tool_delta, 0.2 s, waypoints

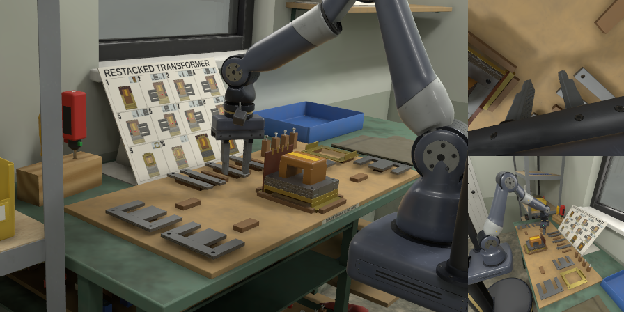R 28 419 1343, 1 100 -1, -95 0 -30, 38. Base. Camera 1375, 2 28 96, 100 -6 0

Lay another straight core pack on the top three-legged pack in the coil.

R485501502500499482500 B500500500
